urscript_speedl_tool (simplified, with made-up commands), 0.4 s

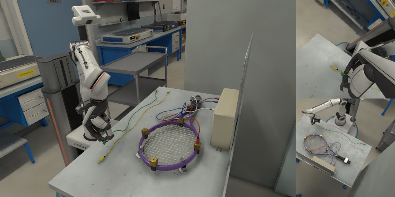R -206 533 685, 40 91 -13, -75 41 52, 0, tips 25 53 154, 26 78 156, 9 64 89, -14 61 79, -31 60 72. Base. Camera 619, -2 44 90, 100 5 0

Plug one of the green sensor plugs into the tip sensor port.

speedl(in_tool([-0.052, -0.108, 0.007, 0.29, -0.25, 0.62]), a=5)
rq_move(255)
set_thumb([0.000, 0.000, 0.000])
set_index([0.000, 0.000, 0.000])
set_middle([0.000, 0.000, 0.000])
set_ring([0.000, 0.000, 0.000])
set_little([0.000, 0.000, 0.000])
set_base([0.000, 0.000, 0.000])
